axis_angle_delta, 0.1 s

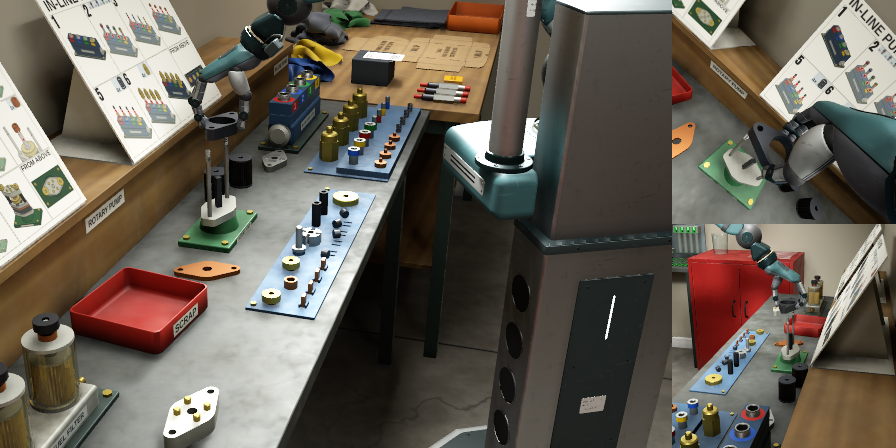R 213 579 1010, -7 2 -100, 37 93 -1, 48, tips 16 15 124, 20 79 125, 4 78 125. Base. Camera -1184 733 1472, 88 -23 -42, -24 -97 3

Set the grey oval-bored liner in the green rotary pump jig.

position: -0.2 0.9 -0.7; rotation: 0.33 -0.23 0.91 0.5; gripper: 3.3; thumb: 0.2 2.4 -0.5; index: 0.0 -1.6 -0.3; middle: 0.0 -0.9 -0.2
